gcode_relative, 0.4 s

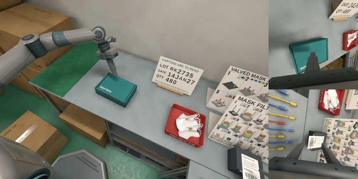R 488 -857 133, 53 4 -85, 85 7 53, 75. L 686 -10 132, -13 -44 -89, 4 -90 44, 0. Base. Camera 213 -359 750, 55 23 -80, 47 -88 7

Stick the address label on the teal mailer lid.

T1 G91 G1 X18.0 Y-10.4 Z-30.8 A0.0 B0.0 C0.0 S70.0
